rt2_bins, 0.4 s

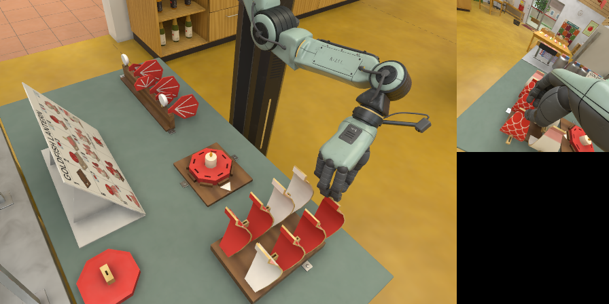R 7 669 1001, 1 18 -98, 96 26 6, 15, tips 20 39 149, 31 73 150, 8 73 149, -13 48 80. Base. Camera 440 966 1584, -29 -62 -73, -93 37 6

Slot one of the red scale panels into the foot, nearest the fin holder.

0 130 128 116 129 130 128 222 128 128 128 128 128 128 128 128 128 128 128 128 128 128 128
